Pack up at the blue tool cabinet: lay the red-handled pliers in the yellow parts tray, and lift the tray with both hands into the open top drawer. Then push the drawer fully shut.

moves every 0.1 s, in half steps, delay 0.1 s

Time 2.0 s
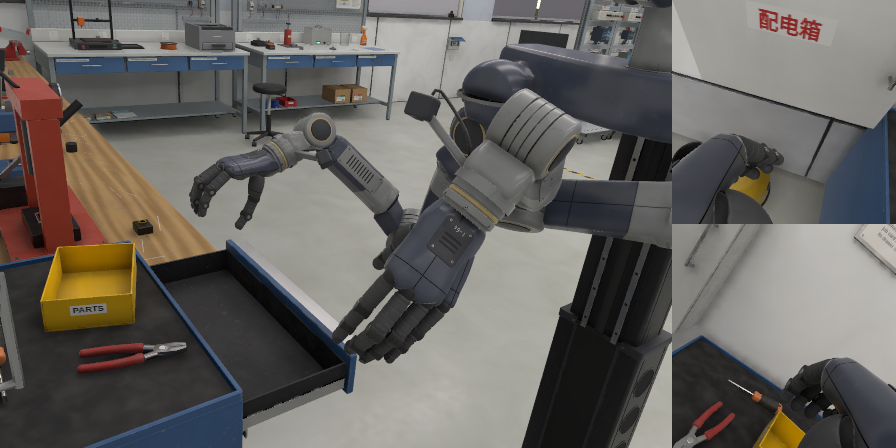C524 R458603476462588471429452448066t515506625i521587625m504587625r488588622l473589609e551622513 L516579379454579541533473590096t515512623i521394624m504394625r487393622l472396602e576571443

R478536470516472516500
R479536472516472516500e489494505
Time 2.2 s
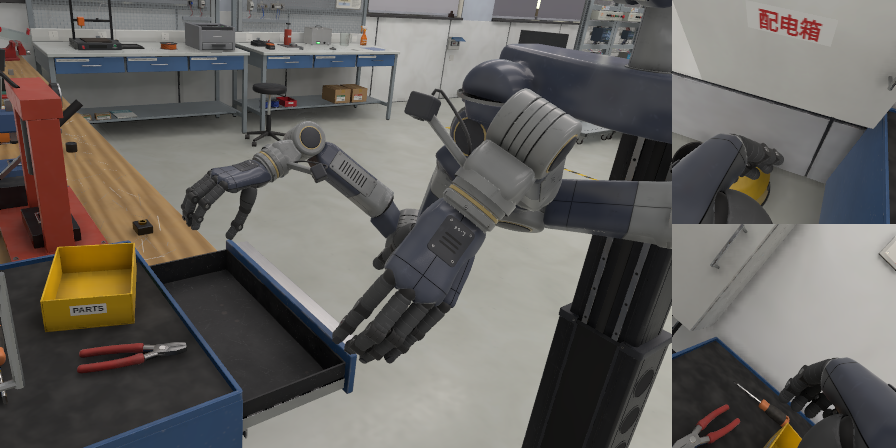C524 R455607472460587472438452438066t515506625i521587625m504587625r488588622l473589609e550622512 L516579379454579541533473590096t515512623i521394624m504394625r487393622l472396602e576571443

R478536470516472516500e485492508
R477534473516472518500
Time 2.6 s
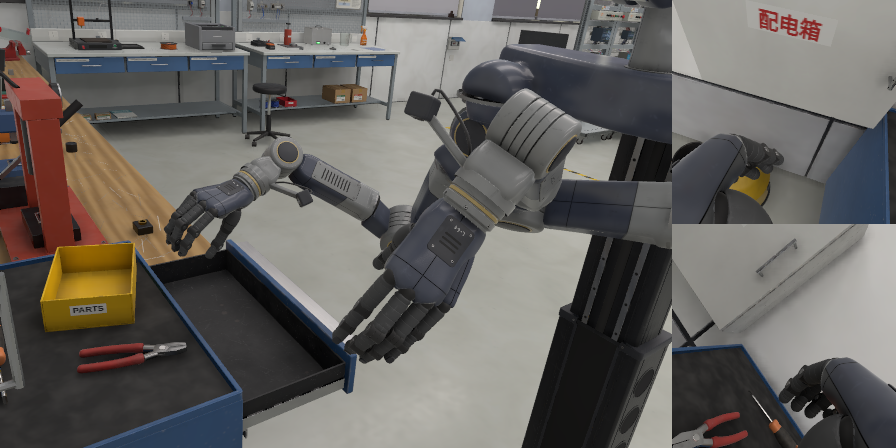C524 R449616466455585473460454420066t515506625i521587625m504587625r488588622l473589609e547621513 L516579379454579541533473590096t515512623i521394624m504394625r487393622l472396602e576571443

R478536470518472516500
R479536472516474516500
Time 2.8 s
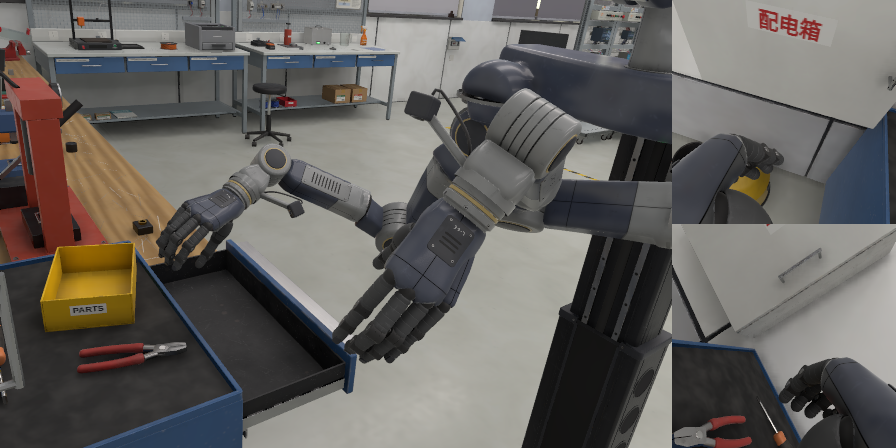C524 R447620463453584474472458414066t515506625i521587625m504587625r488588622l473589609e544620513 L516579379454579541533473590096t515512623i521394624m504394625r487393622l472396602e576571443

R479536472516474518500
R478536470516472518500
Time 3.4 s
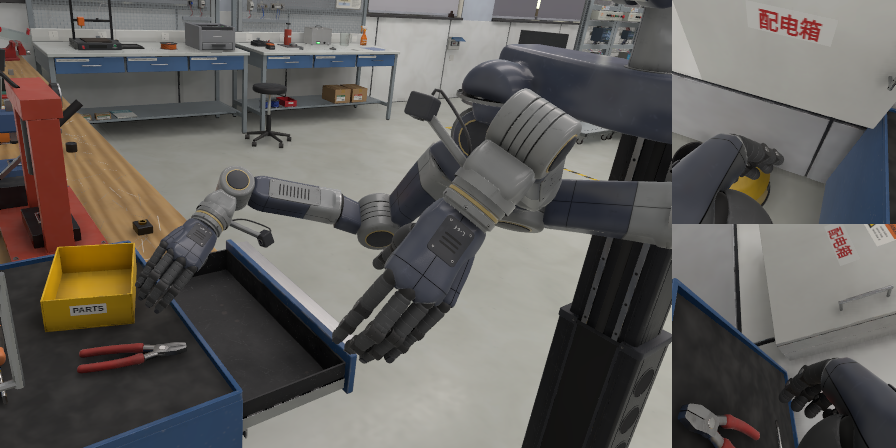C524 R438633453446580474509474404066t515506625i521587625m504587625r488588622l473589609e533615511 L516579379454579541533473590096t515512623i521394624m504394625r487393622l472396602e576571443

R477536473516472516500
R479534472516472516500
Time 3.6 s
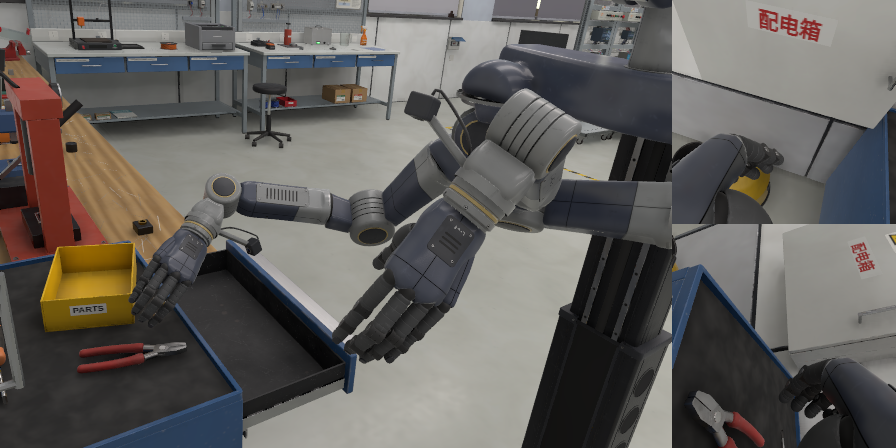C524 R435637450444578472521481404066t515506625i521587625m504587625r488588622l473589609e529612510 L516579379454579541533473590096t515512623i521394624m504394625r487393622l472396602e576571443

R483528476514476514500
R488520483509484511500
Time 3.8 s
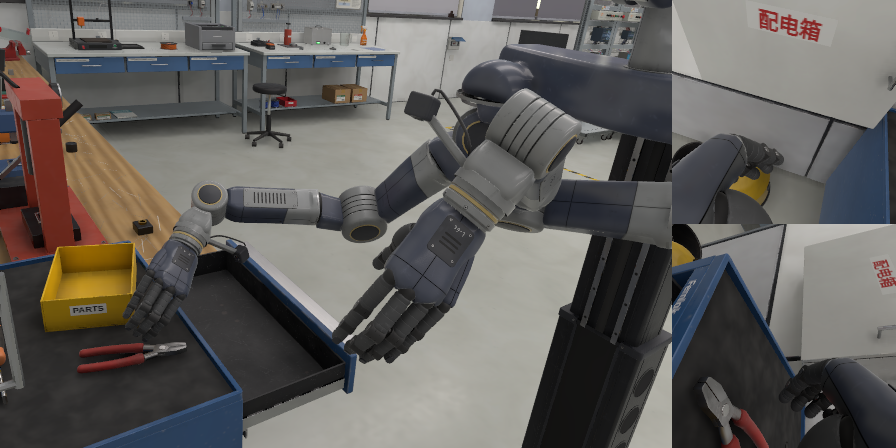C524 R432641447442576471532488406066t515506625i521587625m504587625r488588622l473589609e524610507 L516579379454579541533473590096t515512623i521394624m504394625r487393622l472396602e576571443

R495510491505492507500
hold
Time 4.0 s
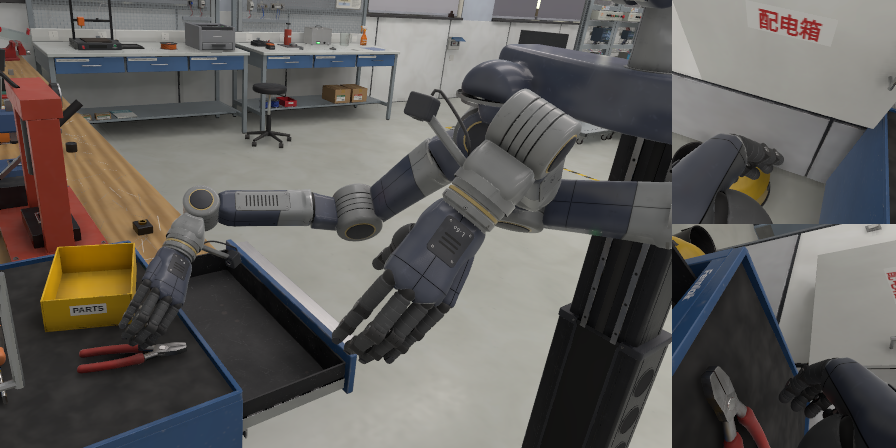C524 R430643445441575470537492407066t515506625i521587625m504587625r488588622l473589609e521608505 L516579379454579541533472590096t515512623i521394624m504394625r487393622l472396602e576571443

R504496500502500500500
hold
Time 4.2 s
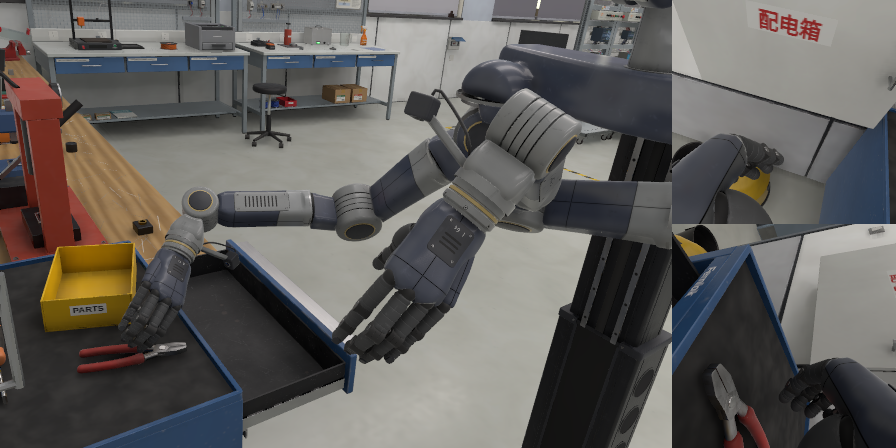C524 R430643445441575470537493407066t515506625i521587625m504587625r488588622l473589609e521608505 L516579379454579541533473590096t515512623i521394624m504394625r487393622l472396602e576571443

R504498500
R502504498
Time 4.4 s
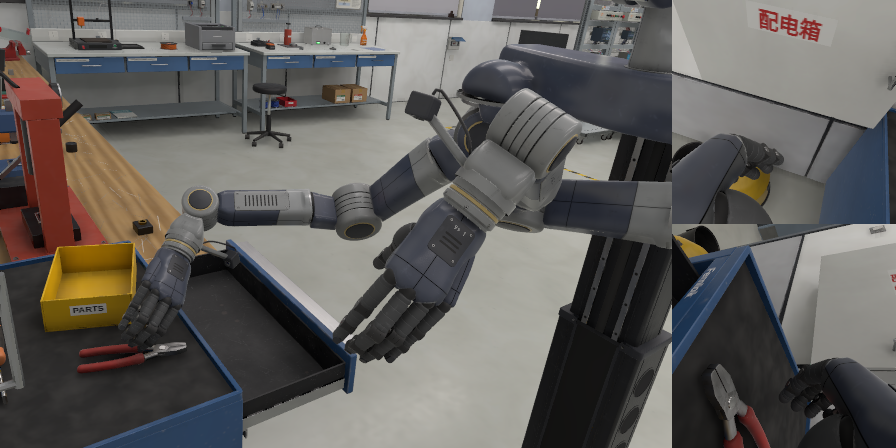C524 R430643445441575471537493407066t515506625i521587625m504587625r488588622l473589609e521608505 L516579379454579541533473590096t515512623i521394624m504394625r487393622l472396602e576571443

R500510496
R495520495e489492493
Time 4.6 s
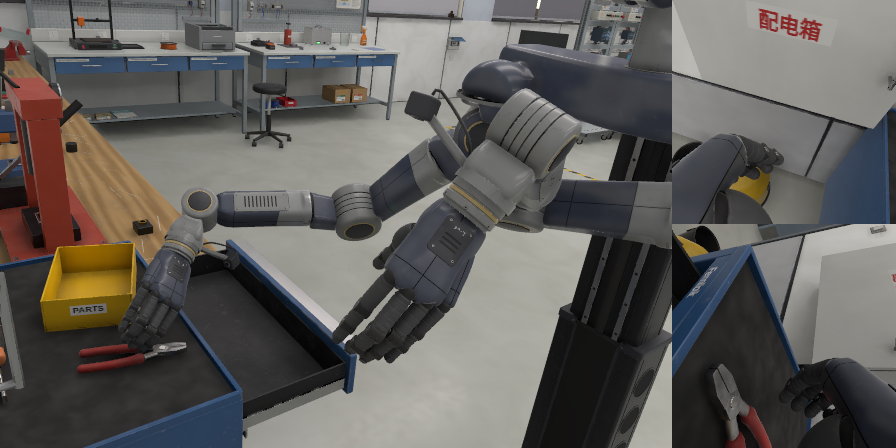C524 R430644445441575471537493407066t515506625i521587625m504587625r488588622l473589609e521608505 L516579379454579541533473590096t515512623i521394624m504394625r487393622l472396602e576571443

R493530493
R493534493
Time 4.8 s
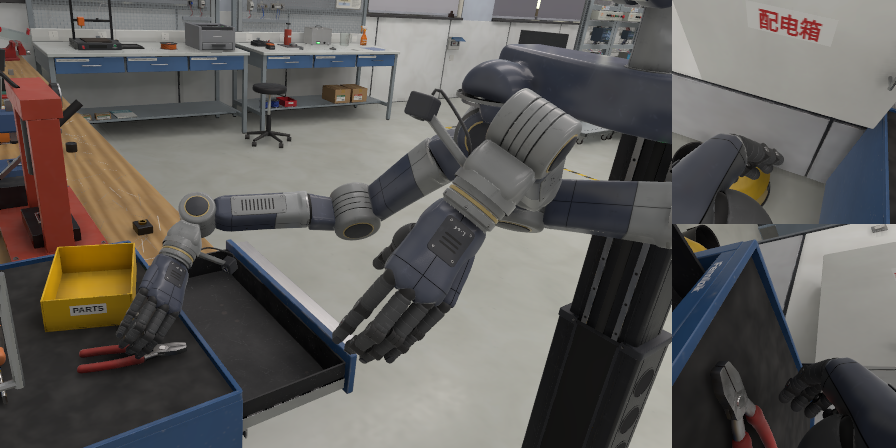C524 R429647444441575471537493407066t515506625i521587625m504587625r488588622l473589609e520607504 L516579379454579541533473590096t515512623i521394624m504394625r487393622l472396602e576571443

R497530494
R502520498
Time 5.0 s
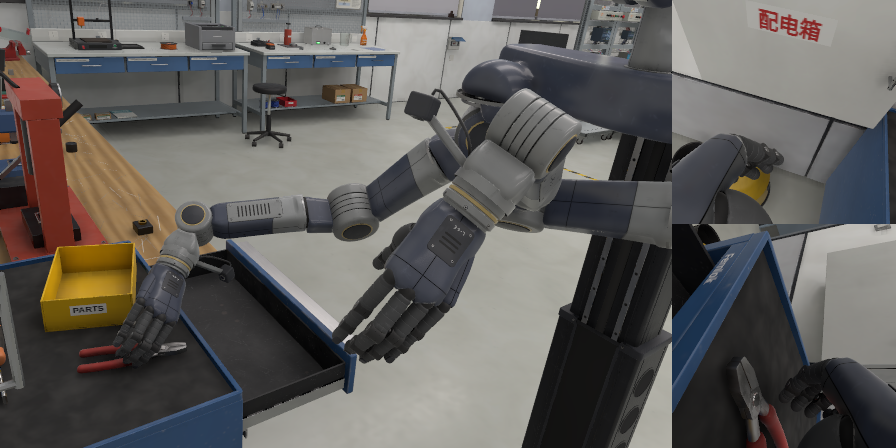C524 R428651444441575471537493407066t515506625i521587625m504587625r488588622l473589609e519607502 L516579379454579541533473590096t515512623i521394624m504394625r487393622l472396602e576571443

R504512500
R504508500
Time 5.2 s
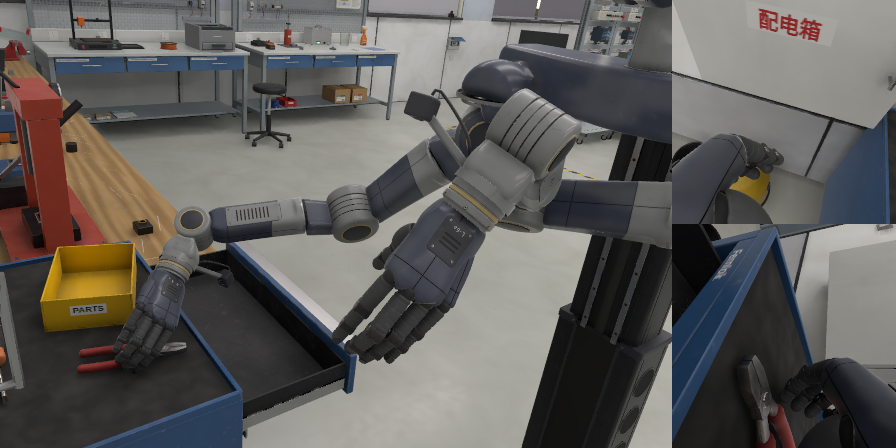C524 R428653443441575471537493407066t513506624i521587625m504587625r488588622l473589609e519607501 L516579379454579541533473590096t515512623i521394624m504394625r487393622l472396602e576571443

hold
Rt504500500
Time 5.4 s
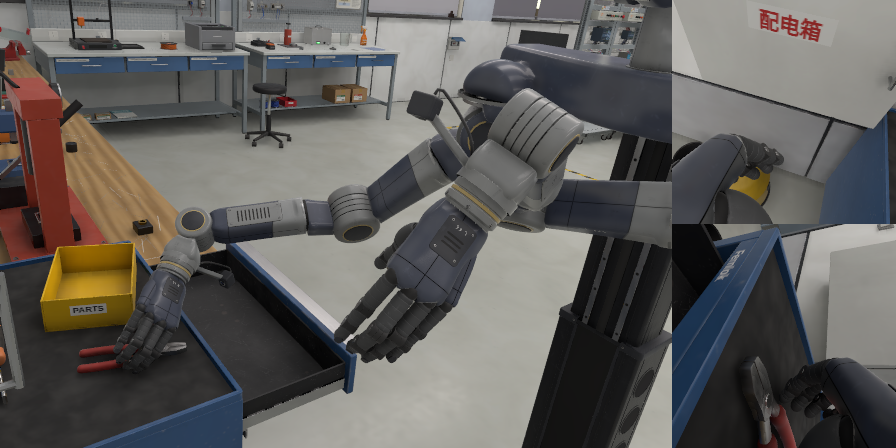C524 R428653443441575471537493407066t512506624i521587625m504587625r488588622l473589609e519607501 L516579379454579541533473590096t515512623i521394624m504394625r487393622l472396602e576571443

Ri500499500m500499500r500499500
Rt503509500i500490500m500491500r500491500l500493500
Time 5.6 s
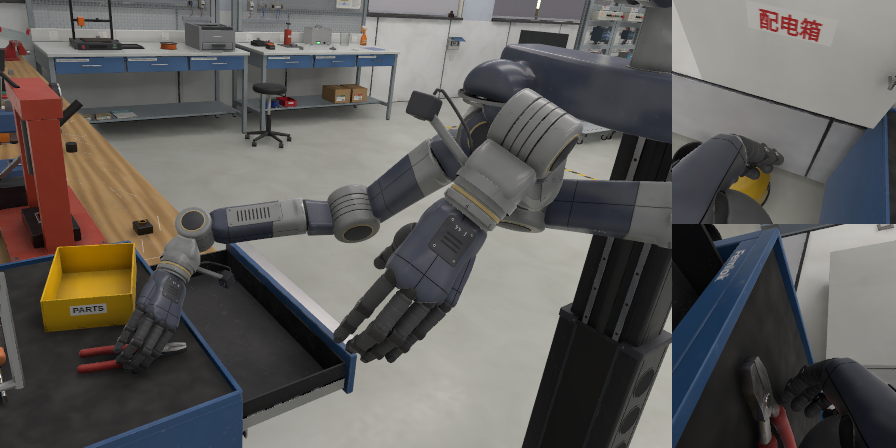C524 R428653443441575471537493407066t512506624i521587625m504587625r488588622l473589609e519607501 L516579379454579541533473590096t515512623i521394624m504394625r487393622l472396602e576571443

Rt503512500i500487500m500488500r500488500l500490500
Rt503513500m500488500r500488500l500491499
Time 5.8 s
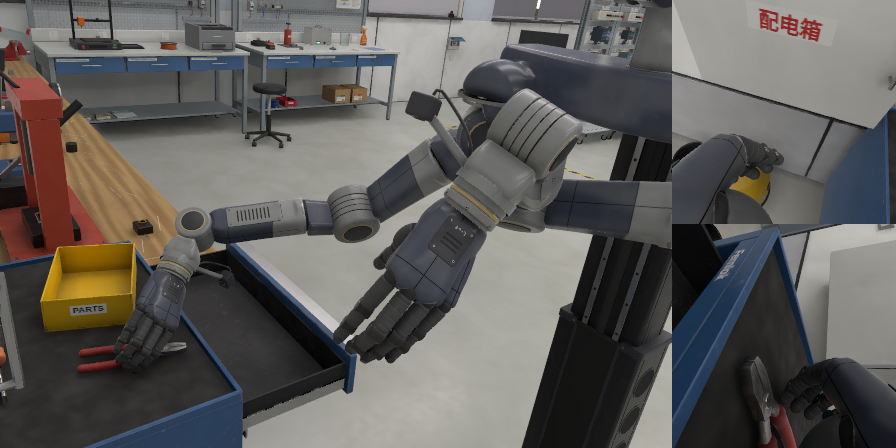C524 R428653443441575471537493407061t512508624i520584625m504583625r488583622l473584610e519607501 L516579379454579541533473590096t515512623i521394624m504394625r487393622l472396602e576571443

Rt503511500i501488500m500488500r500488500l500491499
R504506502500498500500t502499500i501488500m500489500r500489500l500489500
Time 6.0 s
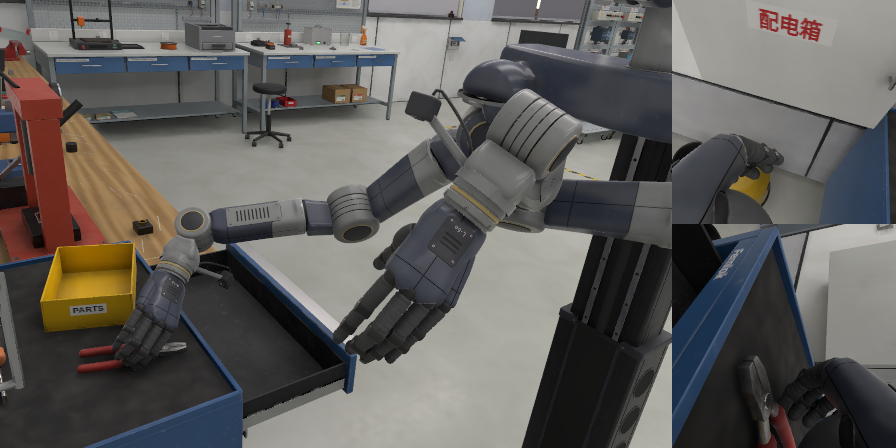C524 R428653443441575471537493407048t513514624i520578625m504575625r488576622l473578609e519607501 L516579379454579541533473590096t515512623i521394624m504394625r487393622l472396602e576571443

Ri501488500m500495500r500495500l500495500
Rt502508499i501497499m500499499l500497500
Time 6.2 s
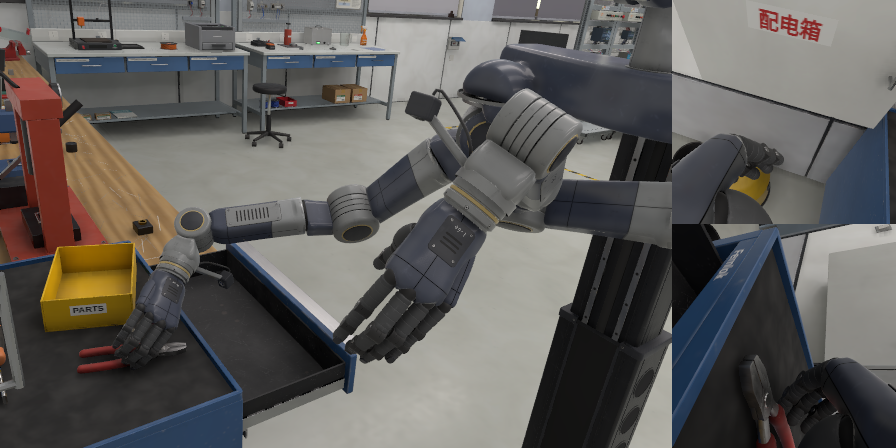C524 R428653443441574469538493408044t513513624i520575626m504570626r488568622l473572609e519607501 L516579379454579541533473590096t515512623i521394624m504394625r487393622l472396602e576571443

Rt503526496i501492498m500498498r500501500
Rt504539490i500486496m500494497
